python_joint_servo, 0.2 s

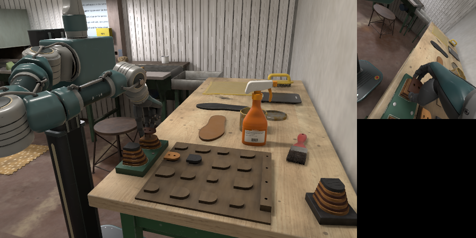R joints 73 54 -76 136 95 -62 -21, 317 -24 978, 1 -1 -100, -14 99 -1, 40, tips 15 19 124, 24 74 125, 6 74 125, -10 43 56, -22 42 51. Torso joints 695. Camera 781 -703 1314, -42 84 -35, 90 44 -3
arm.servo_j([1.280, 0.950, -1.331, 2.366, 1.662, -1.087, -0.364])
arm.gripper.move(0.040)
arm.move_thumb(0.015, 0.019, 0.124)
arm.move_index(0.024, 0.074, 0.125)
arm.move_middle(0.006, 0.074, 0.125)
arm.move_ring(-0.010, 0.043, 0.056)
arm.move_little(-0.022, 0.042, 0.051)
torso.move(0.695)

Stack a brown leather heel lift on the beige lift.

arm.servo_j([1.263, 0.951, -1.342, 2.366, 1.640, -1.077, -0.369])
arm.gripper.move(0.026)
arm.move_thumb(0.016, 0.031, 0.122)
arm.move_index(0.023, 0.068, 0.124)
arm.move_middle(0.006, 0.068, 0.123)
arm.move_ring(-0.010, 0.042, 0.056)
arm.move_little(-0.021, 0.041, 0.051)
